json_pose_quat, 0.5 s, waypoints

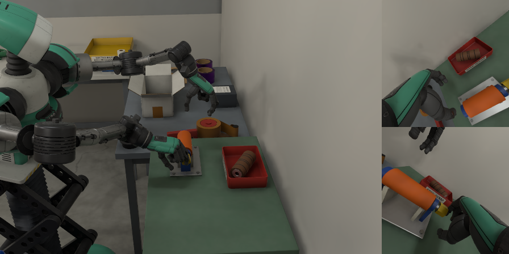R 536 28 68, 33 7 -94, 92 19 33, 22, tips 14 21 124, 14 73 125, 7 43 73, -10 41 65, -21 39 59. L 574 216 180, -20 -4 -98, -95 -23 21, 67, tips 15 -6 124, 24 -88 125, 6 -88 125, -10 -40 66, -21 -39 60. Camera 790 -1064 819, -17 86 -48, 98 18 -1
{"right": {"position": [0.536, 0.028, 0.068], "rotation": [0.106, 0.623, 0.763, 0.133], "gripper": 0.022, "thumb": [0.014, 0.021, 0.124], "index": [0.014, 0.073, 0.125], "middle": [0.007, 0.043, 0.073], "ring": [-0.010, 0.041, 0.065], "little": [-0.021, 0.039, 0.059]}, "left": {"position": [0.574, 0.216, 0.180], "rotation": [0.077, 0.780, -0.617, -0.070], "gripper": 0.067, "thumb": [0.015, -0.006, 0.124], "index": [0.024, -0.088, 0.125], "middle": [0.006, -0.088, 0.125], "ring": [-0.010, -0.040, 0.066], "little": [-0.021, -0.039, 0.060]}}

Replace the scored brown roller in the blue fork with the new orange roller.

{"right": {"position": [0.532, 0.038, 0.069], "rotation": [0.106, 0.614, 0.771, 0.132], "gripper": 0.021, "thumb": [0.015, 0.021, 0.124], "index": [0.016, 0.070, 0.125], "middle": [0.006, 0.044, 0.073], "little": [-0.021, 0.039, 0.060]}, "left": {"position": [0.574, 0.218, 0.180], "rotation": [0.078, 0.780, -0.617, -0.069], "thumb": [0.015, -0.005, 0.124]}}
